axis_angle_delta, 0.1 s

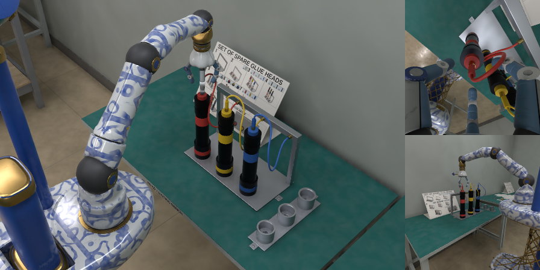R 612 183 1088, 0 -1 -100, 32 -95 0, 70, tips 0 -42 147, 39 22 146, -37 21 147. Base. Camera -321 -867 2132, 49 55 -68, 74 -67 0

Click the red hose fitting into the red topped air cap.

position: -0.1 0.1 2.7; rotation: -0.35 0.93 0.07 0.1; gripper: 7.4; thumb: 0.0 -0.1 0.0; index: 0.2 0.1 -0.1; middle: -0.1 0.0 0.0
base: 0.0 0.0 0.0
